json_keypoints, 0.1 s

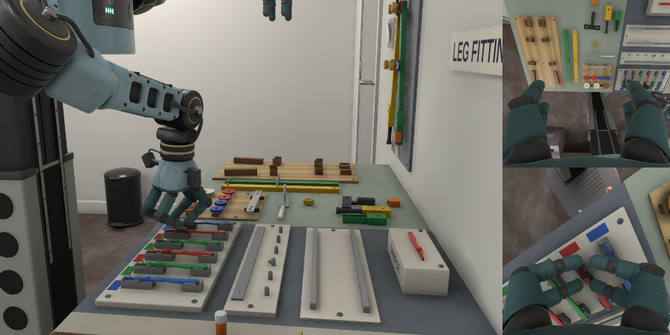R 271 -157 13, -7 5 -100, 54 84 0, 7, tips 19 -12 109, 19 12 109, -19 12 109, -19 -12 109. L 434 125 409, 0 0 -100, 0 -100 0, 112, tips 19 66 131, 19 -66 131, -19 -66 131, -19 66 131. Base. Camera 515 -957 316, -13 97 -23, 99 13 -1
{"right": {"points": [278.9, -162.9, 132.8, 263.4, -168.8, 13.2, 277.9, -145.9, 13.3], "thumb": [18.6, -11.7, 109.3], "index": [18.6, 11.5, 109.1], "middle": [-18.6, 11.6, 108.9], "ring": [-18.6, -11.9, 109.0]}, "left": {"points": [434.1, 125.1, 528.8, 434.0, 59.4, 408.7, 434.0, 191.1, 408.9], "thumb": [18.6, 66.1, 131.0], "index": [18.6, -66.1, 131.0], "middle": [-18.6, -66.1, 131.0], "ring": [-18.6, 66.1, 131.0]}, "base": [0.0, 0.0, 0.000]}

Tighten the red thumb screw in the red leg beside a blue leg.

{"right": {"points": [278.4, -168.4, 133.3, 269.0, -182.7, 13.8, 266.7, -155.5, 13.8], "thumb": [18.6, -12.0, 108.9], "index": [18.6, 11.9, 108.9], "middle": [-18.6, 11.7, 108.8], "ring": [-18.6, -12.0, 108.9]}, "left": {"points": [434.1, 124.9, 529.0, 434.0, 59.3, 408.8, 433.9, 191.0, 409.1]}, "base": [-0.1, 0.0, 0.000]}
